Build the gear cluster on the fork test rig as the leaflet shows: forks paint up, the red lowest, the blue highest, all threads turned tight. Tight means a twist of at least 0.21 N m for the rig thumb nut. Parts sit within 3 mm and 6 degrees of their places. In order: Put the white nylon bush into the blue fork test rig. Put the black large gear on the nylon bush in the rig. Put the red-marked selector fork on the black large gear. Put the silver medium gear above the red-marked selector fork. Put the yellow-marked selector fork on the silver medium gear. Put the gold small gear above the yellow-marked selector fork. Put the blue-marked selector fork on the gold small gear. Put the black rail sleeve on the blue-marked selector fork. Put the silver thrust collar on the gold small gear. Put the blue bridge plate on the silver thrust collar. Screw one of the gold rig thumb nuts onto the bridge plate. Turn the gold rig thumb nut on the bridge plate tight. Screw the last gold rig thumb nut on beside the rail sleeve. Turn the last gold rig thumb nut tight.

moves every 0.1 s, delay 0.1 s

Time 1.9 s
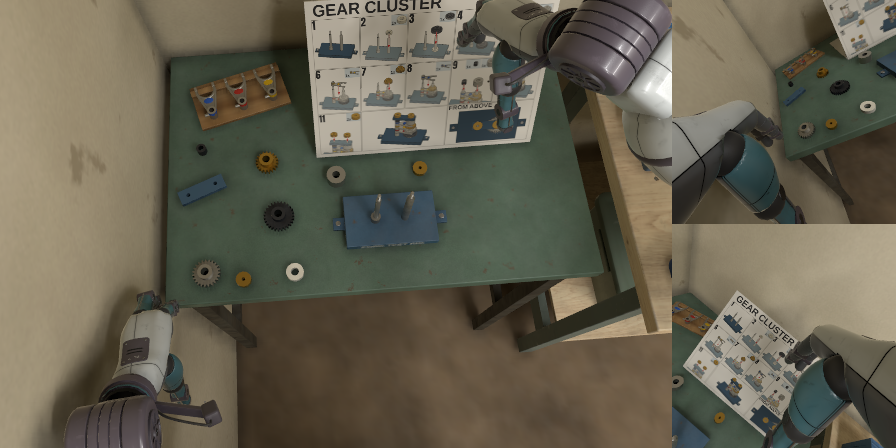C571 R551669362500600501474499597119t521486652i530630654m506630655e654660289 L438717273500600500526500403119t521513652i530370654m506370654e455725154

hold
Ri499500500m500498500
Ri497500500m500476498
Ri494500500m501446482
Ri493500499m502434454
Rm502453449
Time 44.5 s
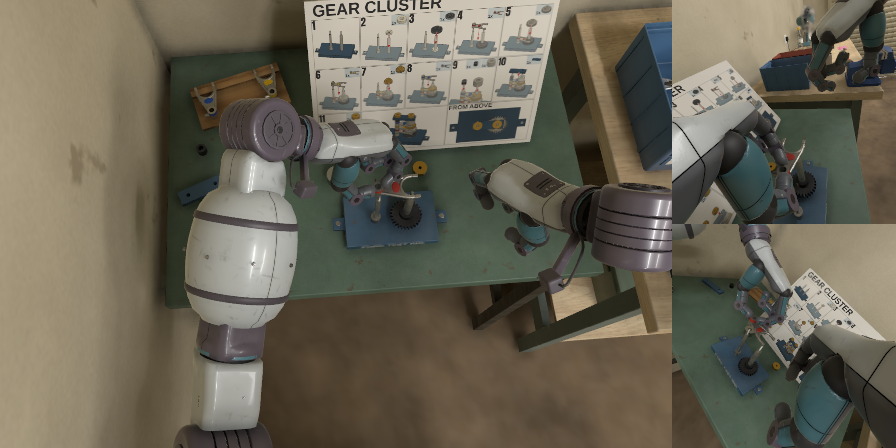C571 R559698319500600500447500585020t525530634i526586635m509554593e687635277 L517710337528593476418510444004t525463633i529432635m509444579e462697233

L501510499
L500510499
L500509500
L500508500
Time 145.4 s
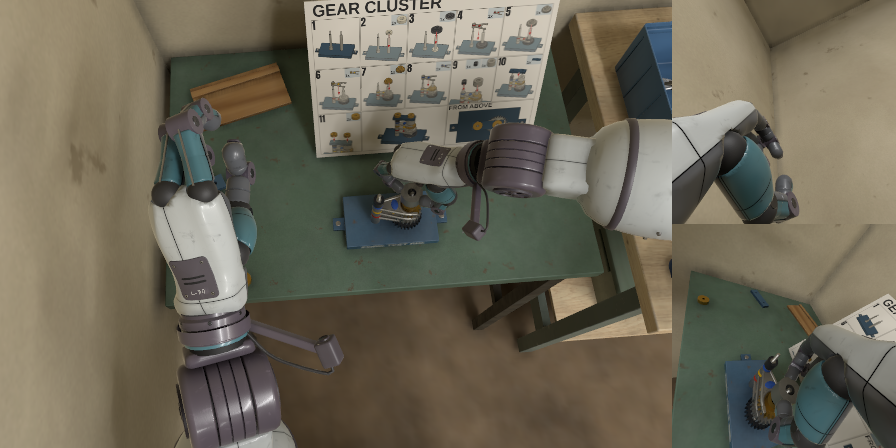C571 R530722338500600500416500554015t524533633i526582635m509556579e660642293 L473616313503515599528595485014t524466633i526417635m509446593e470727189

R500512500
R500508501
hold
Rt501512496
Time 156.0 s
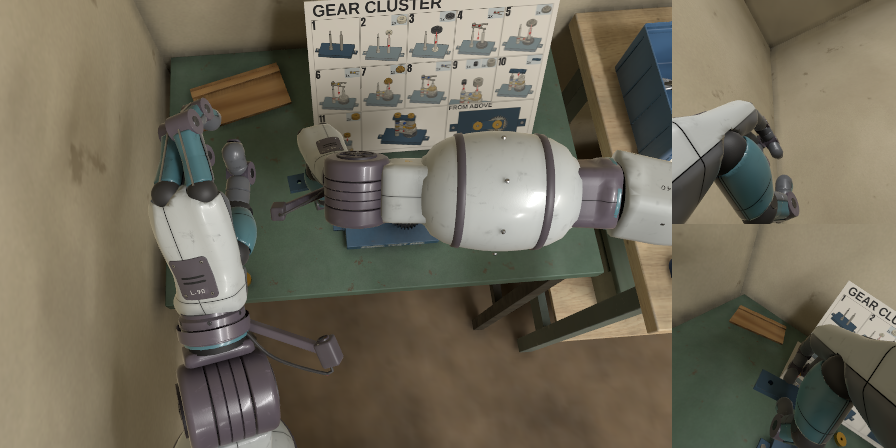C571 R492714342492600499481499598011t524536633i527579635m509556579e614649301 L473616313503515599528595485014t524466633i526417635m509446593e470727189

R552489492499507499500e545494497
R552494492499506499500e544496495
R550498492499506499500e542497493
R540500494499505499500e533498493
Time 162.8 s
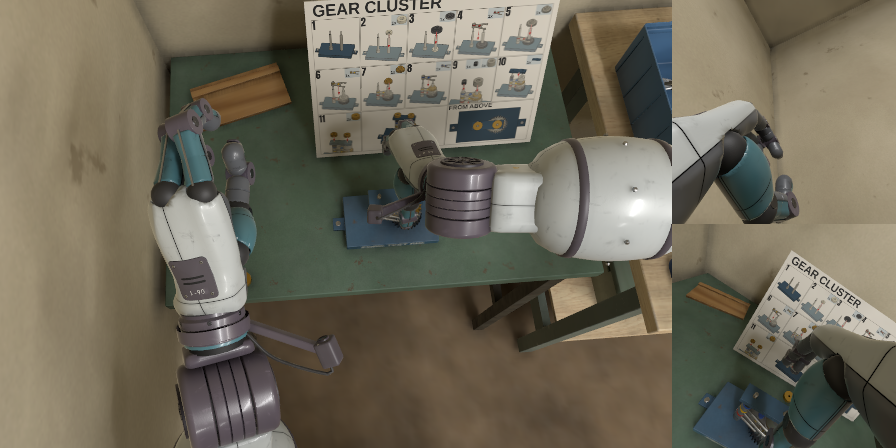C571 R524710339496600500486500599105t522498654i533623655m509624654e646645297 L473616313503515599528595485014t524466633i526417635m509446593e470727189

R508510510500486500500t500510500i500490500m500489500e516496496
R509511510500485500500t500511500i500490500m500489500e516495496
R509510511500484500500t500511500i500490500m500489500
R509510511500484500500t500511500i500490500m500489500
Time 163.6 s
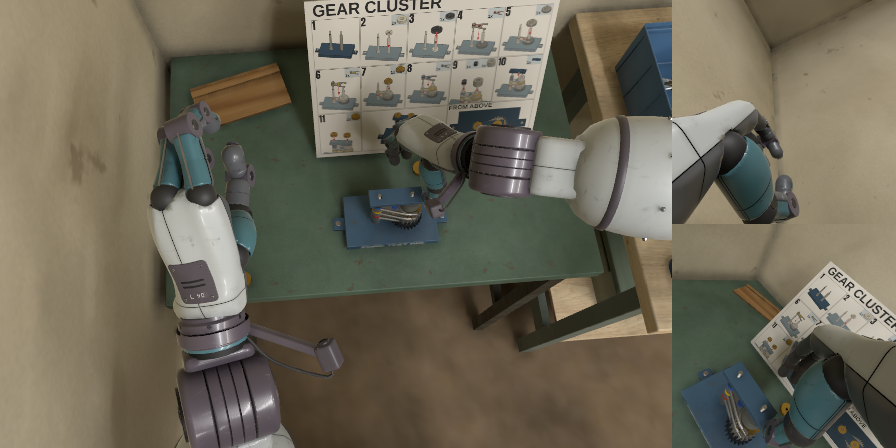C571 R531717346498600498446501584063t523513653i533597655m509596655e656642294 L473616312503515599528595485014t524466633i526417635m509446593e470727189

R508507512501484501500i500494500m500495500e506492499
R508508509500484500500t500503500i500498500m500499500e503493499
R509511509500485500500t500510500i500497499m500497499e502497499
R509509512501485500500t500504500i500498500m500498500e501497500
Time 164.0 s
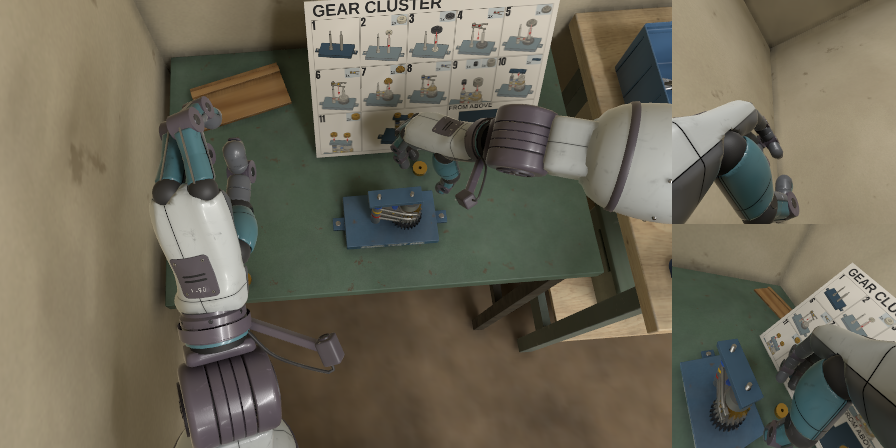C571 R535723351499600498428501569055t522512653i533587655m509588655e659640293 L473616313503515599528595485014t524466633i526417635m509446593e470727189

R509511512500485500500t500504500e500498501
R509512511500484500500t500505500e498501501
R509509511500484500500t500509500e498503500
R508508510501485500500t500507500e497506500
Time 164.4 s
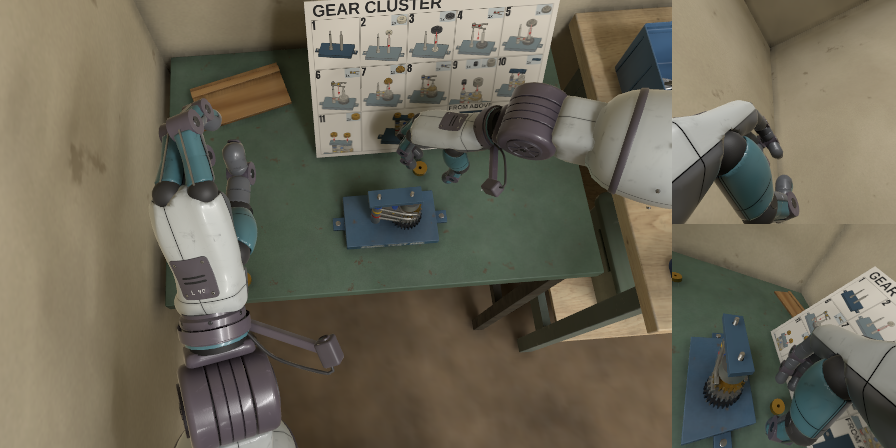C571 R539728356500600499414500551046t522519653i533585655m509586654e659640294 L473616313503515599528595485014t524466633i526417635m509446593e470727189

R507511508500486500500t500506500e496510500
R506509507500488500500i500499499m500499499e496510500
R505505507500490500500t500509499i500496499m500496499e496508499
R504505505500492500500t499503500i500501500m500501500e496507499
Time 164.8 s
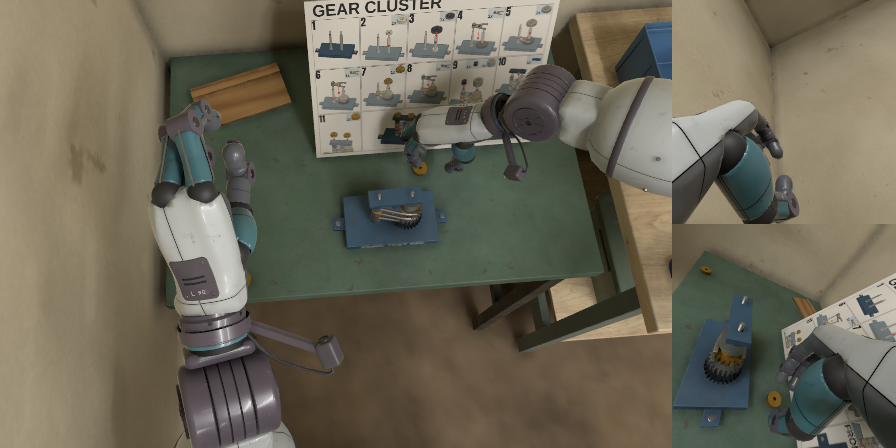C571 R542731360500600500406500533037t522527654i533585655m509585654e657643294 L473616313503515599528595485014t524466633i526417635m509446593e470727189

R504505504500493500500
Rm500502501
Rt500499500
hold
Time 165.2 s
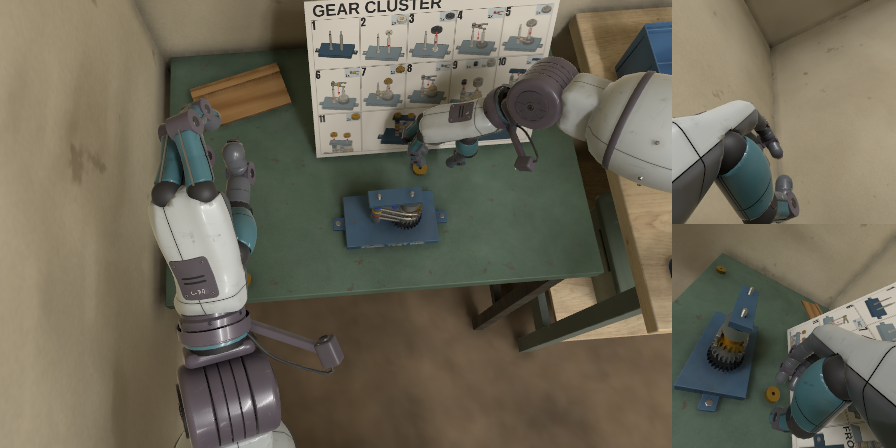C571 R544733361500600500403500523034t521531653i533586655m509586654e656646293 L473616313503515599528595485014t524466633i526417635m509446593e470727189

hold
R496506501
R491512502
R488516502
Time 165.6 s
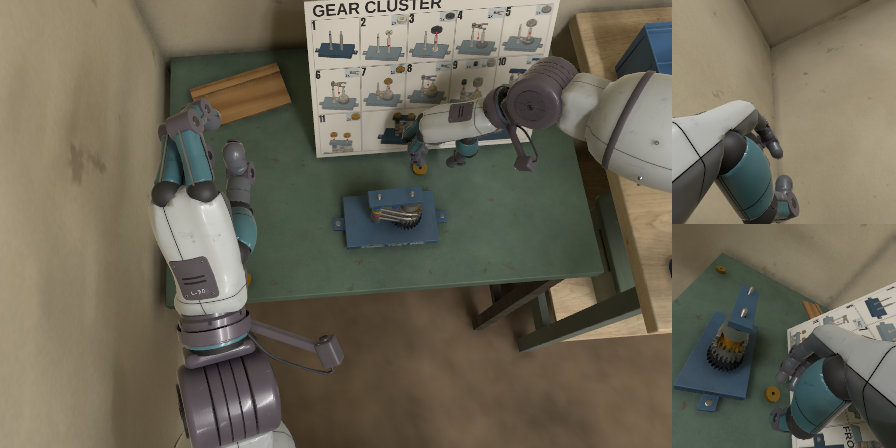C571 R543733362500600500403500524035t521530653i533586655m509586655e655646294 L473615313503515599528595485014t524466633i526417635m509446593e470727189

R488516503
R491515502501500500500
R494515500
R498513501
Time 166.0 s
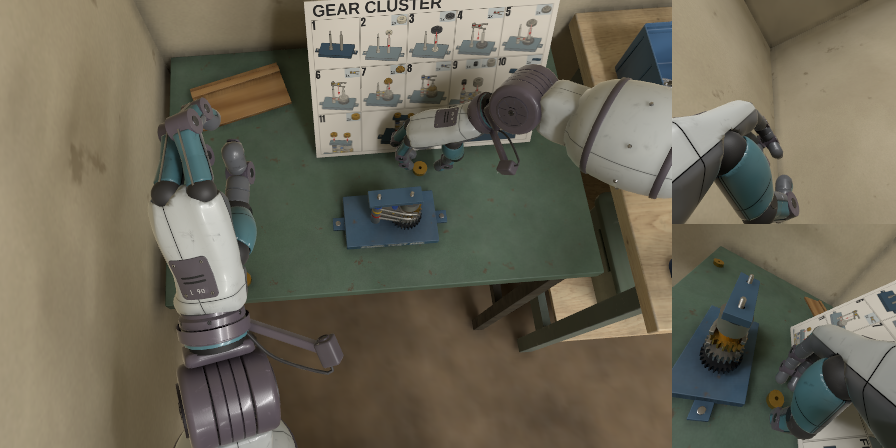C571 R538740363500600499403500523035t521530653i533586655m509586655e650650294 L473616313503515599528595485014t524466633i526417635m509446593e470727189

R500513501e495504500
R500510500
R499506500
hold
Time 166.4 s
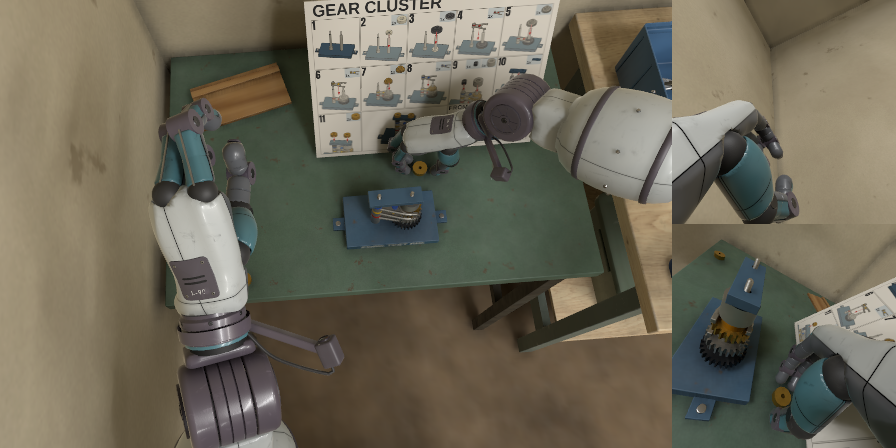C571 R538745363500600500403500523035t521530653i533586655m509586655e648652294 L473615313503515599528595485014t524466633i526417635m509446593e470727189

R500503499
Ri501500500
hold
Rt501503500i501498500m500498500
Rt501506500i500495500m500495500
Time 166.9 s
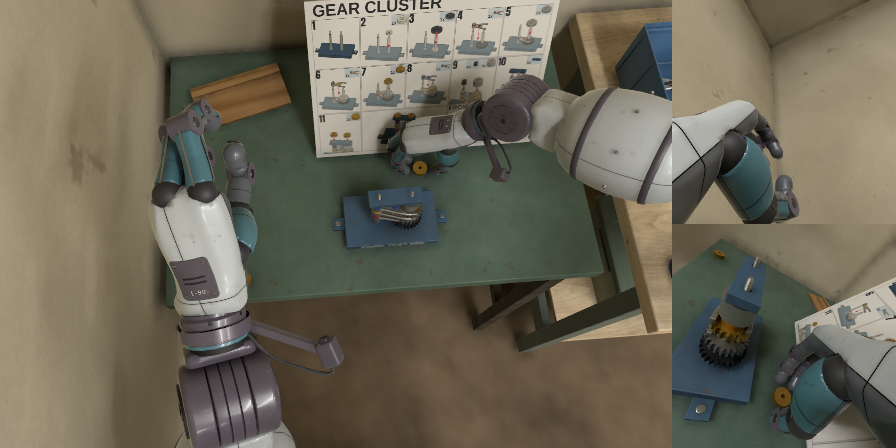C571 R538745363500600500403500524035t521530653i534586655m509586655e647652294 L473616313503515599528595485014t524466633i526417635m509446593e470727189

Ri500495500m500495500
Rt501506500i499494500m500495500
Rt500506500i500494500m500495500
Rt500506500i500494500m500495500
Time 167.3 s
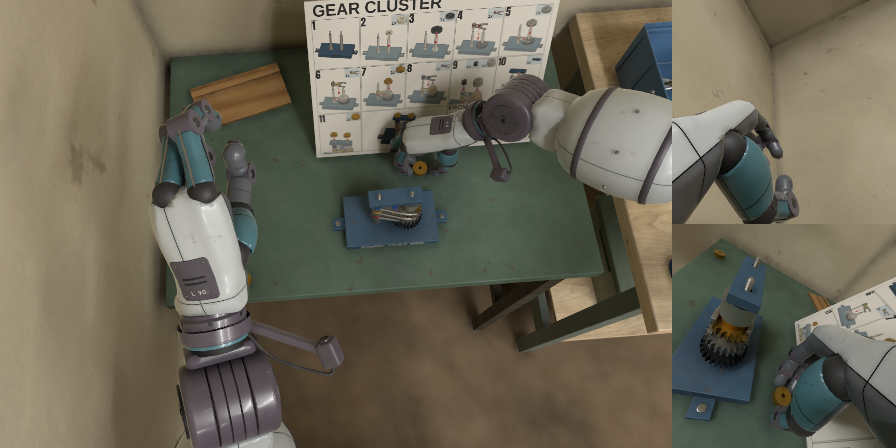C571 R538745363500600500403500524026t521533654i534579655m509579655e647652294 L474616313503515599528595485014t524466633i526417635m509446593e470727189

Rt500507500i500494500m500494500
Rt500505499i500499500m500494500
Rt501506498i500498499m500499499
Rt501512497i499495498m500497498
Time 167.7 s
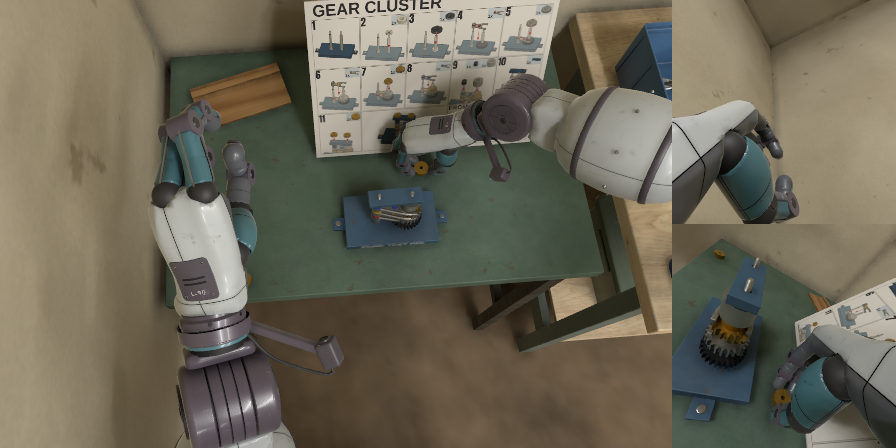C571 R538745363501600500403501524020t521534654i534575655m509574655e647652295 L473616313503515599528595485014t524466633i526417635m509446593e470727189

Rt502519495i499492498m500495497
Rt502522494i498490497m499492496
hold
R500501500
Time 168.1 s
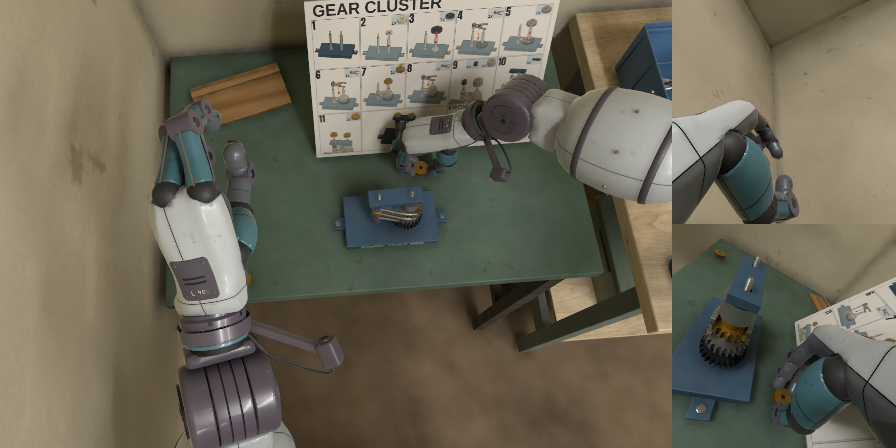C571 R538745363500600500403500524017t521536653i534575655m509574654e647652295 L473616313503515599528595485014t524466633i526417635m509446593e470727189

R500498500
R500494501
R500490501
R500489500
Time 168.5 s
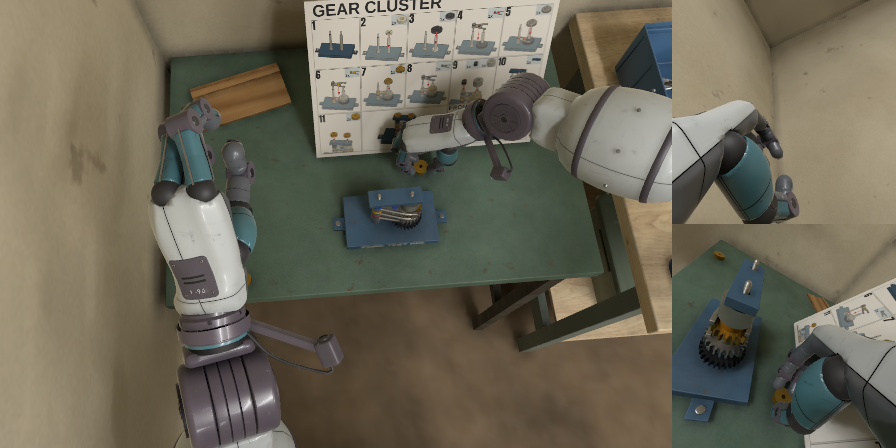C571 R538743363500600500403500523017t521537653i534575655m508574654e648652295 L473615313503515599528595485014t524466633i526417635m509446593e470727189

R500490499
R500492499
R500494500
hold
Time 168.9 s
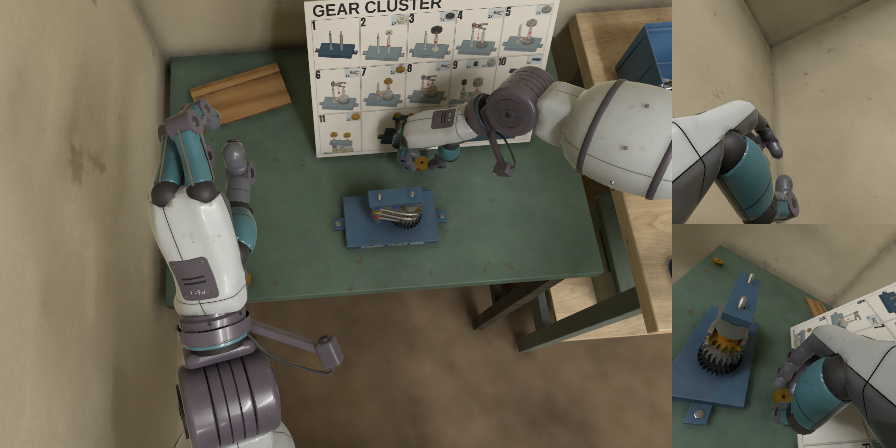C571 R538740363500600500403500523017t521537653i534575655m508574654e649650295 L473615313503515599528595485014t524466633i526417635m509446593e470726189

hold
hold
R500486498500501500500
R499471494500502500500e510480502
R497456490500504500500e514471502
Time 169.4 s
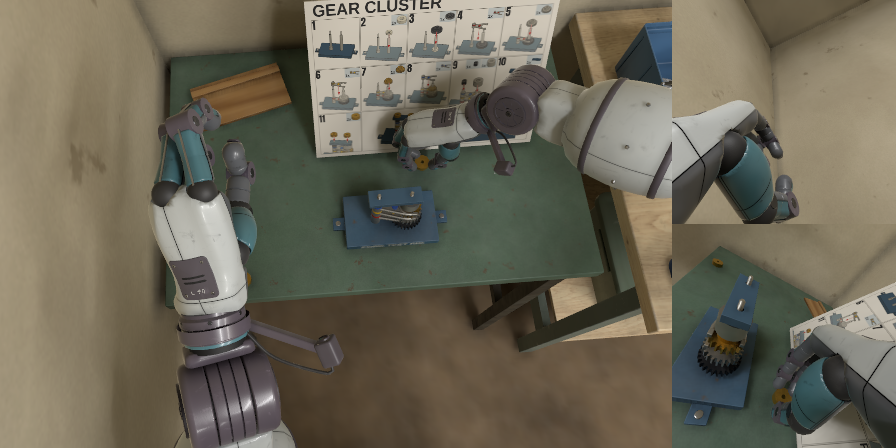C571 R538738363500600500403500524017t521537653i534575655m508574654e650649295 L473616313503515599528595485014t524466633i526417635m509446593e470727189

R495453483500505500500e515469501
R494452479500507500500e516469500
R493453476499508500500e514470499
R491461469499510500500
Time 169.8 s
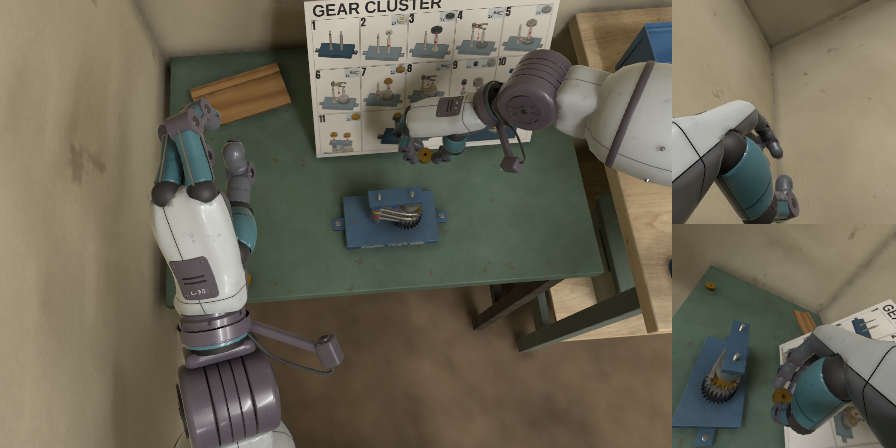C571 R536718357500600501405500531017t521537653i534575655m508574654e657636295 L473615313503515599528595485014t524466633i526417635m509446593e470726189

R489470464499512500500
R490485466499511500500
R492494475499509500500t500519495i498489497m500493498
R496500487
